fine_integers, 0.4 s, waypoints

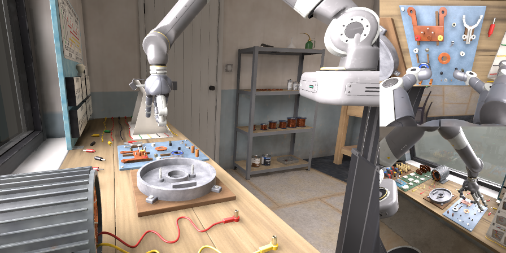R 639 2 108, 0 0 -100, 48 -88 0, 46, tips 0 -36 158, 30 125 157, 0 33 160, -30 125 157. Base. Camera 339 792 286, 22 -95 -22, -97 -23 0
63905,181,10805,-30414,-7817,19,4552,0,-3574,15806,3034,12473,15671,0,3308,16005,-3034,12473,15670,0,0,0

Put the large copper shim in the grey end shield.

64026,-588,1185,-30251,-8419,41,4594,0,-3598,15733,3034,12521,15619,0,3366,15970,-3034,12521,15618,-9,0,-1
